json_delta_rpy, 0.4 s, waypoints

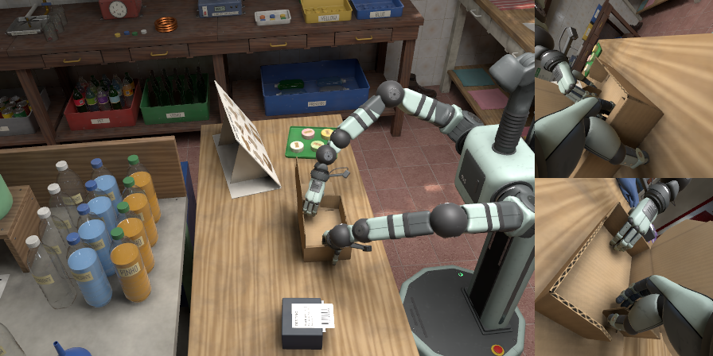R 615 -86 852, 13 -6 -99, 44 90 1, 19, tips 13 23 105, 18 55 105, 4 55 105, -11 56 102. L 585 100 836, 12 3 -99, 4 100 4, 59, tips 12 -2 105, 17 -71 105, 3 -76 105, -11 -70 102. Base. Camera 831 1120 2069, -4 -75 -65, -99 9 -5

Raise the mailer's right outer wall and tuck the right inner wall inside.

{"right": {"position": {"x": -4.3, "y": -22.1, "z": 40.0}, "rotation": {"roll": 0.3, "pitch": -0.1, "yaw": 10.9}, "grip": 0.35, "thumb": {"thumb_x": -0.1, "thumb_y": -5.1, "thumb_z": 0.0}, "index": {"index_x": 0.0, "index_y": 6.1, "index_z": -0.2}, "middle": {"middle_x": 0.0, "middle_y": 6.2, "middle_z": 0.0}, "ring": {"ring_x": 0.0, "ring_y": 5.0, "ring_z": 0.0}}, "left": {"position": {"x": -1.0, "y": 2.5, "z": -17.7}, "rotation": {"roll": 1.8, "pitch": 0.4, "yaw": 0.4}, "thumb": {"thumb_x": 0.0, "thumb_y": 0.0, "thumb_z": 0.1}, "index": {"index_x": 0.1, "index_y": -0.9, "index_z": 1.0}, "middle": {"middle_x": 0.0, "middle_y": -0.2, "middle_z": 0.0}, "ring": {"ring_x": 0.0, "ring_y": -0.5, "ring_z": 0.0}}, "base": {"forward": 0.2, "left": -0.1, "turn_left": 0.0}}
